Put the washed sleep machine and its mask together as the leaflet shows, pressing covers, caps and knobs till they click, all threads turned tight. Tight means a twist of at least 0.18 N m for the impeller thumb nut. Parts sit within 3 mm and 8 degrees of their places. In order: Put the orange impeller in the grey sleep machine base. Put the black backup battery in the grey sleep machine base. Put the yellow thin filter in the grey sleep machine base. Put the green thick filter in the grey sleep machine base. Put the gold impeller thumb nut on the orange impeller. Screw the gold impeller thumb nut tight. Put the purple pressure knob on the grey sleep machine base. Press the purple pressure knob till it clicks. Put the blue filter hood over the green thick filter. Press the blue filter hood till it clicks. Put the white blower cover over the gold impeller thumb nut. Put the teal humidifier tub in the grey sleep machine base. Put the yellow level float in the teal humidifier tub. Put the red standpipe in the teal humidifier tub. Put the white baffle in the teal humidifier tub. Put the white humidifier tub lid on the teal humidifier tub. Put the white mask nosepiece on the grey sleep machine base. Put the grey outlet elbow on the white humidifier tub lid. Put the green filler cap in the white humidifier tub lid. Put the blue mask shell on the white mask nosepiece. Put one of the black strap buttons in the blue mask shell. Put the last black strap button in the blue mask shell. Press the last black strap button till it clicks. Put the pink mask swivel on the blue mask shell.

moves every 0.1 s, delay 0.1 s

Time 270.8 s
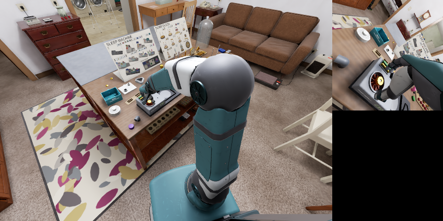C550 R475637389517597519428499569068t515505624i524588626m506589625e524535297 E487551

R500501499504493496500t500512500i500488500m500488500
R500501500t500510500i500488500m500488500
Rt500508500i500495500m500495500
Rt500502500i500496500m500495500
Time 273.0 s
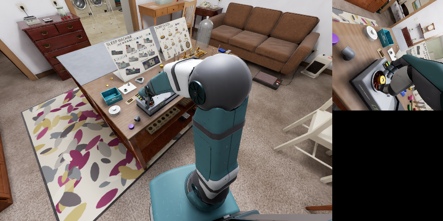C550 R475640389520594527421500561029t515525624i524569625m506569625e524536298 E487551

R500508500
R500504500
R500502500
hold
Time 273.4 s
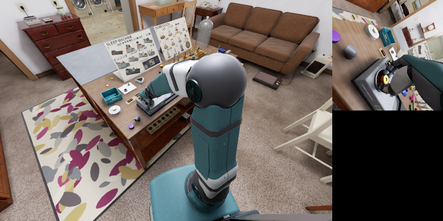C550 R475642389520594527421500561028t515526624i524569625m506569625e523536299 E487551

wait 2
Rt500504501i500497501m500495500
hold
Rt500505500i500495500m500495500
Rt500506500i500493500m500499500
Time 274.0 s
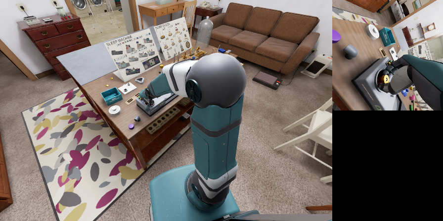C550 R475643389520594527421500561023t515528625i524567626m506566626e523536300 E487551

Rt500501500
Rt500505499i500498499m500496499
Rt501512496i499495497m500493497
Rt501514495i499494497m500492497
